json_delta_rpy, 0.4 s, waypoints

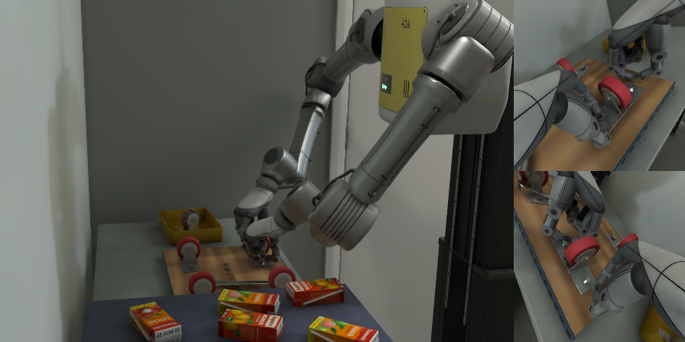R 365 -336 836, 4 3 -100, 82 57 5, 4, tips 17 36 122, 19 65 123, 7 48 68, -11 45 61. L 360 -224 832, -8 -27 -96, -90 44 -4, 4, tips 17 -36 122, 19 -65 124, 7 -49 68, -11 -46 60. Base. Camera 688 1297 1445, -19 -95 -24, -98 19 2

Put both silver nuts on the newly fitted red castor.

{"right": {"position": {"x": -1.6, "y": 22.7, "z": -2.0}, "rotation": {"roll": 0.1, "pitch": 0.1, "yaw": -2.5}, "grip": 0.00, "thumb": {"thumb_x": -0.1, "thumb_y": 6.7, "thumb_z": -1.9}, "index": {"index_x": 1.0, "index_y": -6.7, "index_z": -2.8}, "middle": {"middle_x": 0.0, "middle_y": 0.5, "middle_z": -0.5}, "ring": {"ring_x": -0.5, "ring_y": 0.5, "ring_z": -0.5}}, "left": {"position": {"x": 0.0, "y": 0.0, "z": -6.0}, "grip": 0.00, "thumb": {"thumb_x": -0.1, "thumb_y": -7.6, "thumb_z": -2.1}, "index": {"index_x": 1.0, "index_y": 6.8, "index_z": -2.5}, "middle": {"middle_x": 0.0, "middle_y": 0.8, "middle_z": 0.5}, "ring": {"ring_x": 0.0, "ring_y": 0.0, "ring_z": -0.1}}}
